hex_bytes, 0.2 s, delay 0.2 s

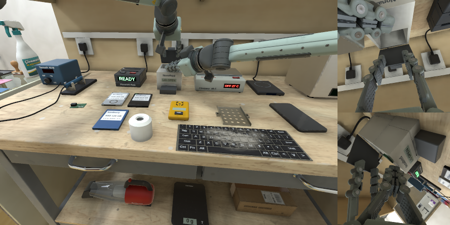R 4 152 597, -53 32 78, -62 48 -62, 0. L 9 108 664, 9 64 76, -99 1 11, 42. Camera 246, 0 51 86, 100 0 0

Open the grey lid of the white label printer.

8017FF800800800800FFF7148008CB800800800A3B
